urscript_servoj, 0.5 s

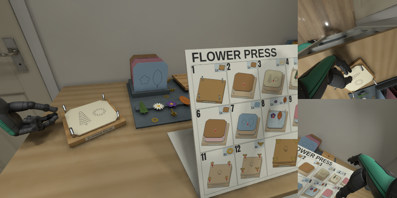R joints 137 84 -57 118 -93 91 -147, 450 -341 337, 43 0 -90, 90 0 43, 96, tips 15 -12 123, 21 106 124, 4 106 125, -13 107 122, -28 104 102. L joints 121 84 -96 107 113 -65 144, 576 291 63, 56 -78 -28, 13 -24 96, 8, tips 15 -35 124, 24 -58 125, 7 -59 126, -10 -40 66, -22 -39 59. Torso joints 111. Base. Head -1 13. Camera 238 -1 319, 85 -1 -52, -1 -100 0
servoj([2.3837, 1.4626, -0.9874, 2.0568, -1.6310, 1.5957, -2.5657]) # right
rq_move(0) # right
set_thumb([0.015, -0.012, 0.123]) # right
set_index([0.021, 0.106, 0.124]) # right
set_middle([0.004, 0.106, 0.125]) # right
set_ring([-0.013, 0.107, 0.122]) # right
set_little([-0.028, 0.104, 0.102]) # right
servoj([2.1200, 1.4677, -1.6747, 1.8628, 1.9688, -1.1277, 2.5050]) # left
rq_move(233) # left
set_thumb([0.015, -0.035, 0.124]) # left
set_index([0.024, -0.058, 0.125]) # left
set_middle([0.007, -0.059, 0.126]) # left
set_ring([-0.010, -0.040, 0.066]) # left
set_little([-0.022, -0.039, 0.059]) # left
set_torso([0.111])
set_base([0.000, 0.000, 0.0000])
set_head([-0.0132, 0.2249])

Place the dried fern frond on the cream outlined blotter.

servoj([2.1530, 1.4756, -1.6219, 1.8476, 1.9905, -1.2123, 2.5167]) # left
rq_move(232) # left
set_thumb([0.015, -0.034, 0.125]) # left
set_little([-0.021, -0.039, 0.059]) # left
set_base([0.000, 0.000, -0.0001])
